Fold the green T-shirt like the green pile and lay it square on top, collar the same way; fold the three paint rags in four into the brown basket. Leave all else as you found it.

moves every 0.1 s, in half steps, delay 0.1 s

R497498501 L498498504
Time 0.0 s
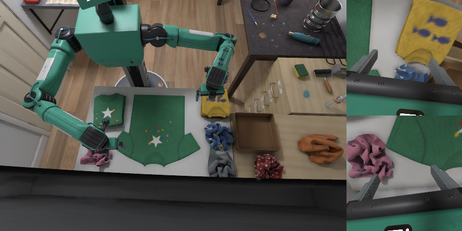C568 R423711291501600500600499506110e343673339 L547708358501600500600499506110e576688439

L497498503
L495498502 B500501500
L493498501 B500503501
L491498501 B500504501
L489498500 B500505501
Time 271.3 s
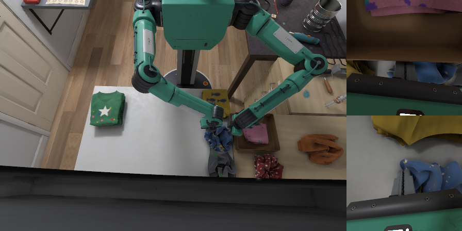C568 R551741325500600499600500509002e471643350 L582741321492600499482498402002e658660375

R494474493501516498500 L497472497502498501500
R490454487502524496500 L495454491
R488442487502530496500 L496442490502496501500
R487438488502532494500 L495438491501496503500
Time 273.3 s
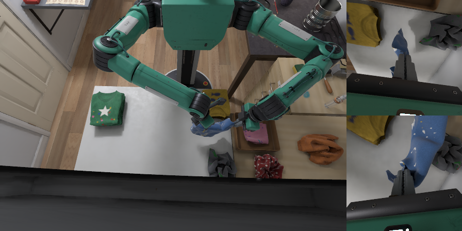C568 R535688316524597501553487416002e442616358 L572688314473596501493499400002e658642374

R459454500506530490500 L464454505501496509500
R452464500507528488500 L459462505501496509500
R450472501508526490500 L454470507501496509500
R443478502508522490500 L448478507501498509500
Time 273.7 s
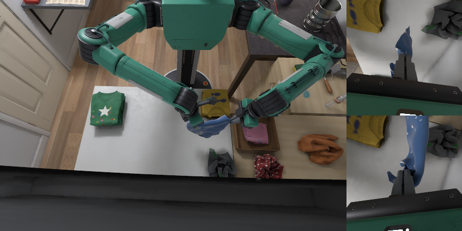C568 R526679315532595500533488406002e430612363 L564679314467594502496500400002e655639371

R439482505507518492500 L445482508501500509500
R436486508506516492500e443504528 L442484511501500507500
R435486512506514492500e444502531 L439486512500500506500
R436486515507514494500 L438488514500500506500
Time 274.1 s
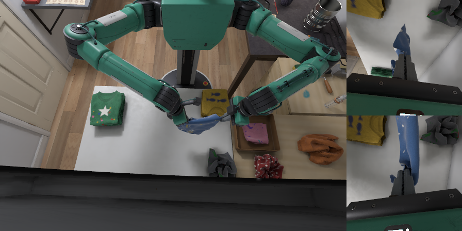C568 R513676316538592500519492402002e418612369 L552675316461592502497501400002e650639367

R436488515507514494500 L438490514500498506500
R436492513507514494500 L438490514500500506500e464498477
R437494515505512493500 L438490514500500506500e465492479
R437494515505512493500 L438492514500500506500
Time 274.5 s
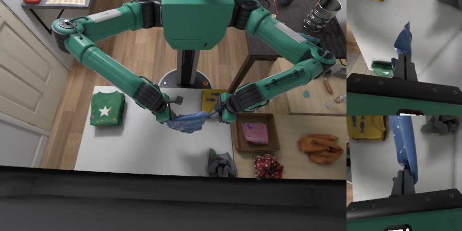C568 R499674319543590500509496401002e405614377 L539673318457590502497500400002e643638363

R437494515507512494500 L437494515500500506500
R437494515506512496500 L436496515500500506500
R439496516504510495500e461510538 L440496514
R451496514503508497500 L452496511500500504500
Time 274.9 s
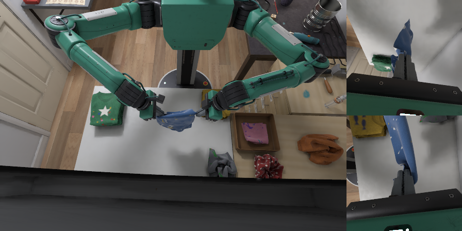C568 R484673322547588499499499400002e392618388 L523673321454589502496500400002e633638357

R468496510503506497500 L468496509
R487500505 L487498505
L497498503
R502498501
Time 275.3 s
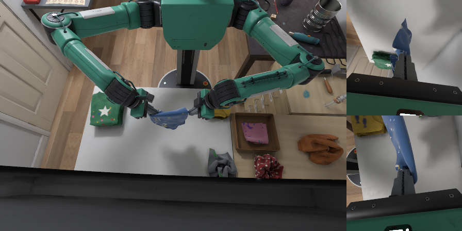C568 R479673323548587499497501400002e389619392 L519672322453588502496500400002e630638356

hold
hold
hold
R503498503 L506500502
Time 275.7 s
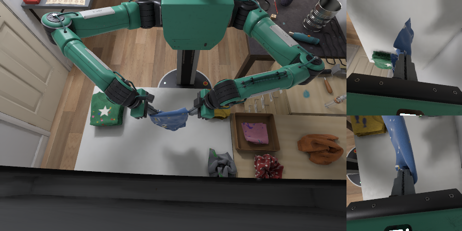C568 R479673323548588499497501400002e389619392 L519672322452588502496500400002e630638356

R505498504
hold
hold
hold
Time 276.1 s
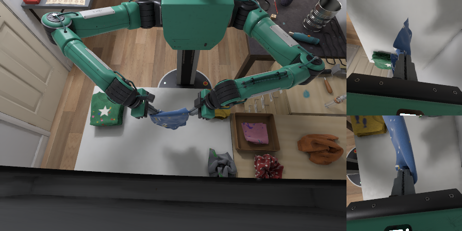C568 R480673323548588499497501400002e389619392 L519673322452588502496500400002e630638356

hold
hold
hold
hold
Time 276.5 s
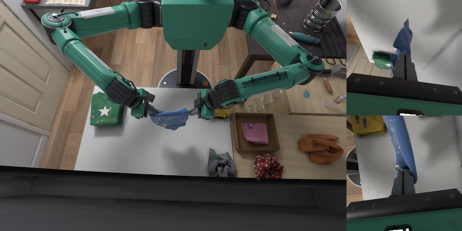C568 R480673323548588499497501400002e389619392 L519673322452588502496500400002e630638356

hold
hold
hold
hold
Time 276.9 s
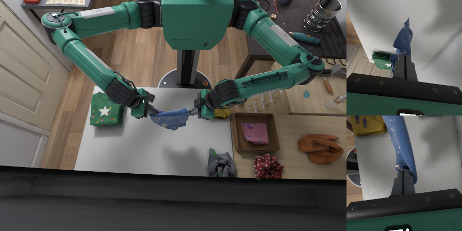C568 R480673323548588499497501400002e389619391 L519673322452588502496500400002e630638356

hold
L503498503
R499498502
R498498504 L505498504
R498498506498502499500 L507498505499498502500
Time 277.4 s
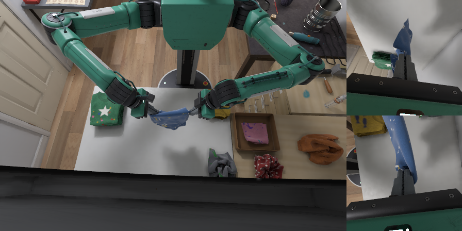C568 R480673323548588499497501400002e389619392 L519673322452588502496500400002e630638356

R496498505 L508498506
R496498505 L508498506501500503500
R496498505501500498500 L507498505
R496498505 L507498503
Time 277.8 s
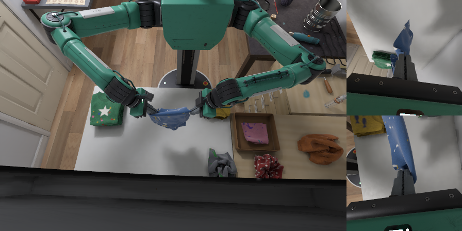C568 R479673324549587498496500400002e388619393 L520673323451587502497500400002e632639357

R494498504 L507498503499500502500
R496496505 L508498506
R504498502 L501498503500500500500
hold
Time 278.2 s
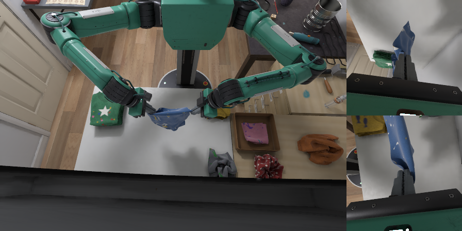C568 R478673324550587499497500400002e387620394 L521673323450587502497501400002e634639357

hold
R499496502
hold
hold
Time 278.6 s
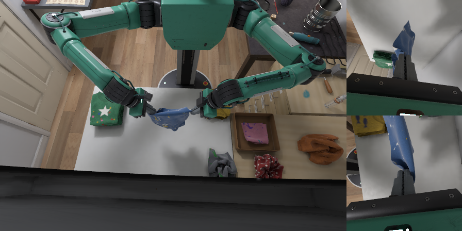C568 R478673324550587499497500400002e387620393 L521673323451587502497501400002e633639357

hold
hold
hold
hold
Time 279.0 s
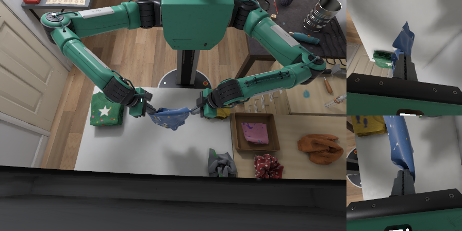C568 R478673324550587499497500400002e387620393 L521673323451587502497501400002e633639357

hold
hold
hold
hold
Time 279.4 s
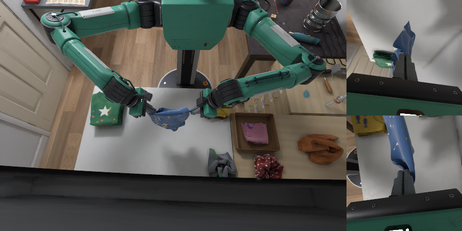C568 R478673324550587499497500400002e387620393 L521673323451587502497501400002e633639357

hold
hold
hold
hold
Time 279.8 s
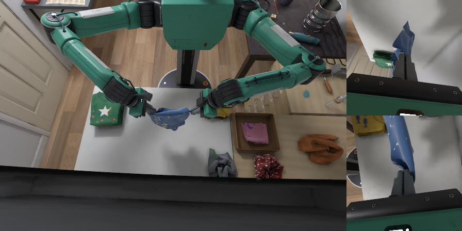C568 R478673324550587499497500400002e387620393 L521673323451587502497501400002e633639357

R501498503498500499509
L502496501499500502500
R499498502500500500509
hold
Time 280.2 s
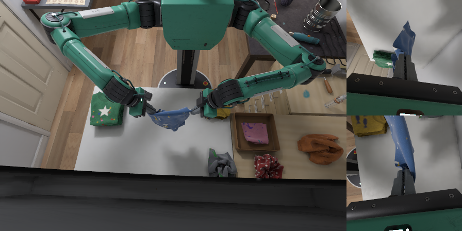C568 R478673324550587498497500400003e387620394 L521672323450587502497500400002e633639357

R501498503500502500509
hold
R501498503500500500500 L503498503
R499498502
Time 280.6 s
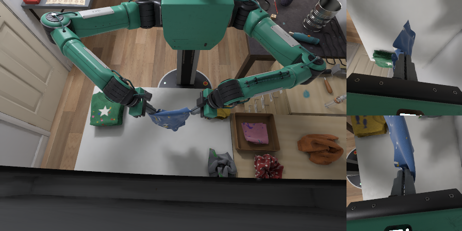C568 R478673324550587498496500400003e387620394 L521672323450587502497500400002e633639357

R497498501
hold
R497498503
R495498502
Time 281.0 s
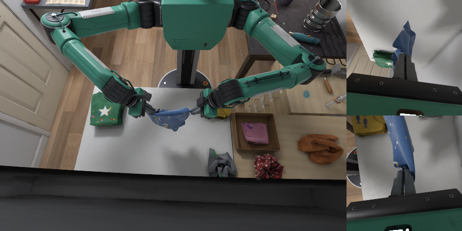C568 R478673324550587499497500400003e387620394 L521672323450587502497500400002e633639357

R495496502
R495496502500500500509
hold
R497498503
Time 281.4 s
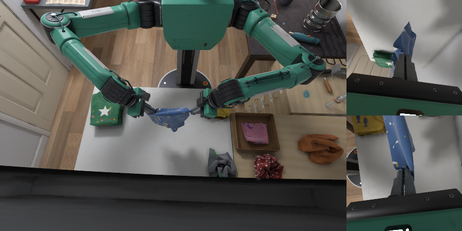C568 R477673324550586499497500400004e386621394 L521672323450587502497500400002e633639357

R495498502
R495498502
R495498502
R495498502
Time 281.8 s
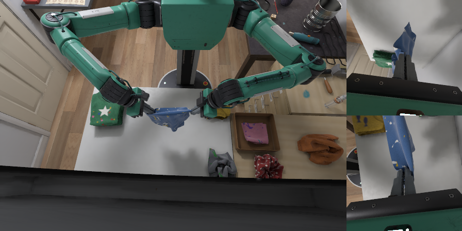C568 R476673324550586499497500400004e386621395 L521672323450587502497500400002e633639357

R495498502
hold
hold
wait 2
R502500490499502502490 L504502491
